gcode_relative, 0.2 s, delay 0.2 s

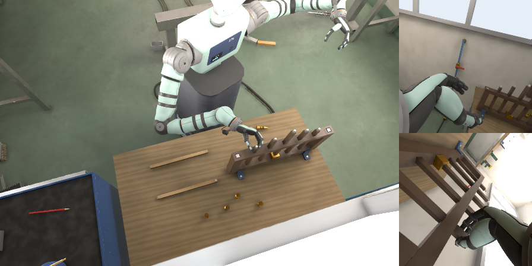R 556 -188 249, 91 -42 0, 42 91 6, 13, tips 10 25 106, 18 50 103, 3 51 103. L 408 387 384, 22 -84 -50, -97 -26 0, 56, tips 13 -5 104, 18 -74 106, 4 -74 105. Base. Camera 710 -614 1224, -33 26 -91, 60 80 1

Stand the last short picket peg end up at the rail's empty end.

T1 G91 G1 X-10.4 Y6.0 Z2.4 A0.0 B0.0 C0.0 S19.1
T1 M100 (thumb) 0.0 -2.9 -0.8
T1 M100 (index) 0.0 1.4 0.2
T1 M100 (middle) 0.0 1.3 0.2
T2 G91 G1 X0.0 Y0.0 Z0.0 A0.0 B0.0 C0.0 S56.1
